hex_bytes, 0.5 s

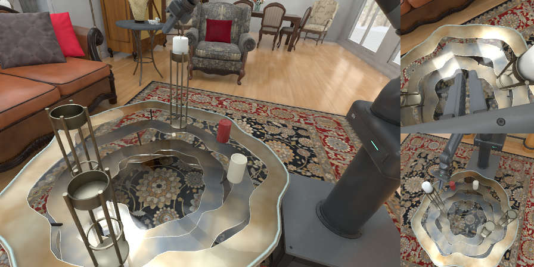R -125 143 921, -59 76 27, 42 0 91, 8. Camera 1109, 5 57 82, 100 -8 0

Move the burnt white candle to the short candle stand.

7B39527677C27FC848A2E
